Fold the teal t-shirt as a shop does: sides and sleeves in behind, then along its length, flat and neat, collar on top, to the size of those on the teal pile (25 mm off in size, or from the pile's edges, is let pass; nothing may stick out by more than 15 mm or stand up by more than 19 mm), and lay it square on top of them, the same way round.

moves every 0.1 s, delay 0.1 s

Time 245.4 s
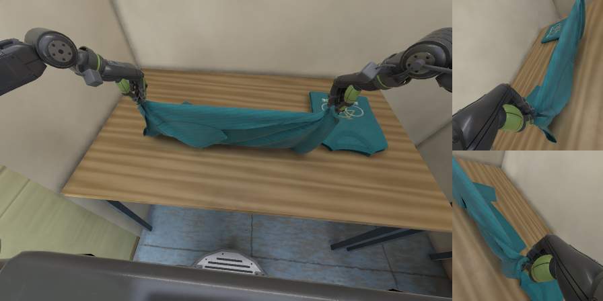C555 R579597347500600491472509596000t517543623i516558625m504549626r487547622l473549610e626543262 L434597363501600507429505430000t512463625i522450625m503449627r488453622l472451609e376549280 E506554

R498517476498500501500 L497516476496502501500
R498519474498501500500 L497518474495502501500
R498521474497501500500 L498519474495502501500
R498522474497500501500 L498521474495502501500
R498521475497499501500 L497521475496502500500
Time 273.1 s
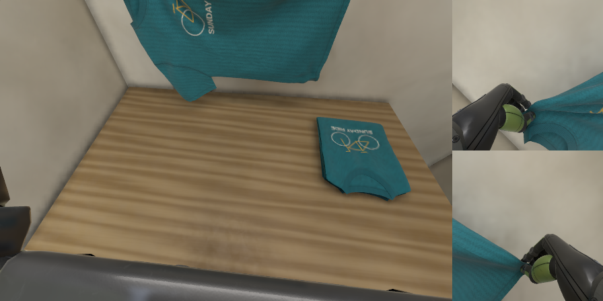C555 R581522404507583555502444583000t515539624i522552626m502548624r488547622l472549610e598522288 L431522422505583555491555417000t519457623i522442627m501449625r487453621l472451609e410528308 E506554

R502505499501500500500 L499505499501500500500
R502506498 L499506499
R502508498 L499507499501500499500
R502509499501501501500 L499508499501500499500
R502508500 L499509499
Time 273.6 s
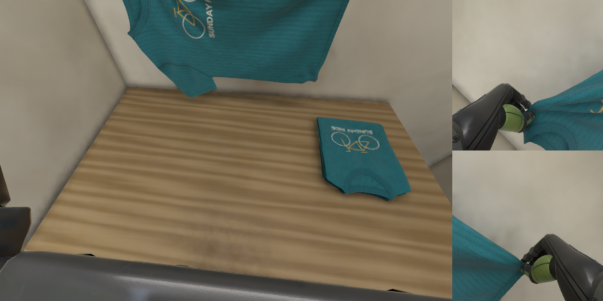C555 R582526404507582556502444583000t515539624i522552626m502548624r488547622l472549610e600525287 L430526422506583556491556418000t519457623i522442627m501449625r487453621l472451609e408531308 E506554

R502508500501500500500 L500508499501501500500
R502508499501500500500 L499508499
R503508499 L499508499501500500500
R502508499501500500500 L499507499502500500500
R502507499502500500500 L499507499
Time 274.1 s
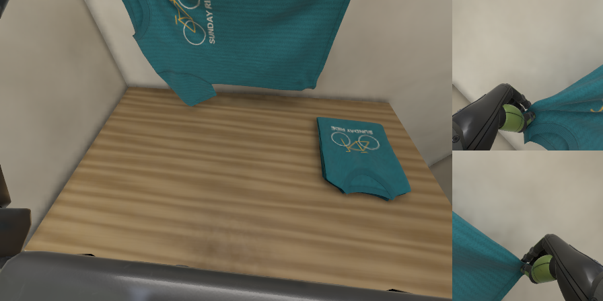C555 R583531405507582557504442582000t515539624i522552626m502548624r488547622l472549610e602527287 L430531423506582558490558419000t519457623i522442627m501449625r487453621l472451609e405534307 E506554

R502505499 L500505499
R501503498 L500503499501500499500
R501501498500501500500
hold
hold
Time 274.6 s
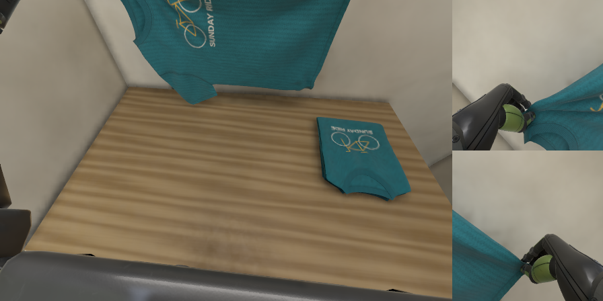C555 R584533405507581559504441581000t515539624i522552626m502548624r488547622l472549610e603528286 L429533423507581559491559420000t519457623i522442627m501449625r487453621l472451609e404536307 E506554

hold
R500499498
hold
hold
hold
